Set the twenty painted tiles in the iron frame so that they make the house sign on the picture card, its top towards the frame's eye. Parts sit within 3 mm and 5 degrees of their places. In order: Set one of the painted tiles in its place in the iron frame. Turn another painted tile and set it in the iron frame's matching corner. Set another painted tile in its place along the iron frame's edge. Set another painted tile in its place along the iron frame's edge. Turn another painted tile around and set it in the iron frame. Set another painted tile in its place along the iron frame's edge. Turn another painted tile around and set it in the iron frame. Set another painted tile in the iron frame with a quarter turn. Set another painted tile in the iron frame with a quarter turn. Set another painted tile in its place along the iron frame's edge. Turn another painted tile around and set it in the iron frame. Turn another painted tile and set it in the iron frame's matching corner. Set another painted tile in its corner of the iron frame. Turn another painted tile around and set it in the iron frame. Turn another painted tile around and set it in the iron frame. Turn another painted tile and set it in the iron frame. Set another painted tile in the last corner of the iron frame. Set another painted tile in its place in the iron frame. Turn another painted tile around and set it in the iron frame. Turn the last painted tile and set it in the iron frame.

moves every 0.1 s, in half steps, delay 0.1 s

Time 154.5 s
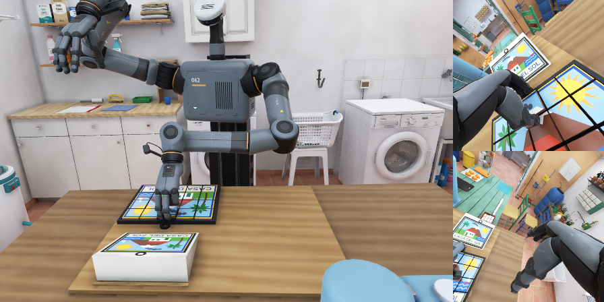C520 R404510460500600500471500404096t517487622i529606623m506607625r482607621e369505552 L452613445500600505504495600050t516487624i526421625m506421624r486457556e543571481

Lt500504500i500495500m500497500
Lt500503500i501495500
Li501495500
L503500500i500496500m500499500
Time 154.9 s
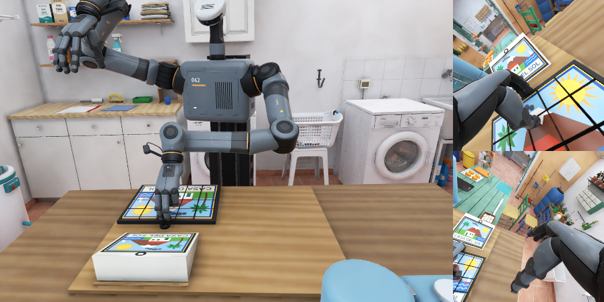C520 R404510460500600500471500404096t517487622i529606623m506607625r482607621e369505552 L452613445500600505504495600057t516490624i527416625m506418624r486457556e543571481

L501486498r500501502
L500470503i500501500
L497454516r500501505
L494446532m500499500r500501505
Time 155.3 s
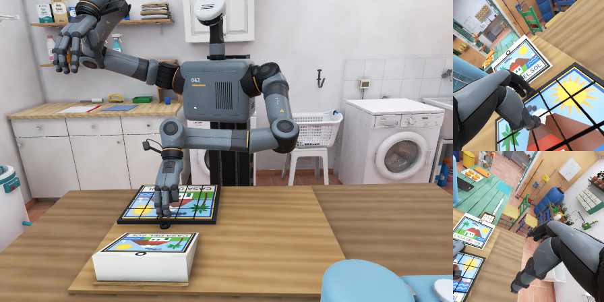C520 R404510460500600500471500404096t517487622i529606623m506607625r482607621e369505552 L452607446500600506504494600057t516490624i527416625m506417624r487459559e543570481

L491450553497500500500r500501506e491492495
L486458576r500501505e483498498
L484462597e472508505
L480460613498500499500r500500502e458512508
